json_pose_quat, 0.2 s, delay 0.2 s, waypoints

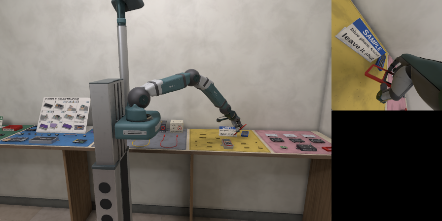R 678 458 918, 44 -10 -89, 43 89 12, 27, tips 16 19 106, 17 76 108, 6 45 63. Base. Camera 304 -1067 1405, -10 97 -22, 100 10 -1
{"arm": {"position": [0.678, 0.458, 0.918], "rotation": [0.232, 0.230, 0.945, 0.006], "gripper": 0.027, "thumb": [0.016, 0.019, 0.106], "index": [0.017, 0.076, 0.108], "middle": [0.006, 0.045, 0.063]}, "base": [0.000, 0.000, 0.000]}

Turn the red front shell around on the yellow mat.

{"arm": {"position": [0.649, 0.445, 0.903], "rotation": [0.224, 0.237, 0.945, 0.006], "gripper": 0.011, "thumb": [0.017, 0.027, 0.104], "index": [0.018, 0.067, 0.105], "middle": [0.006, 0.045, 0.062]}, "base": [0.000, 0.000, 0.001]}
